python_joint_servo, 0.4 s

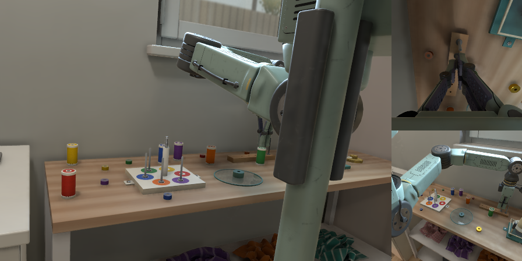R joints -12 104 94 89 75 86 4, 694 -304 63, 0 0 -100, -99 -17 0, 3. Torso joints 619. Base. Camera -125 406 280, 87 -47 -18, -46 -88 9
arm.servo_j([-0.208, 1.822, 1.642, 1.555, 1.315, 1.506, 0.068])
arm.gripper.move(0.003)
torso.move(0.619)
base.move(0.000, 0.000, 0.000)

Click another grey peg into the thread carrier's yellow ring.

arm.servo_j([-0.380, 1.871, 1.587, 1.726, 1.276, 1.510, -0.006])
arm.gripper.move(0.000)
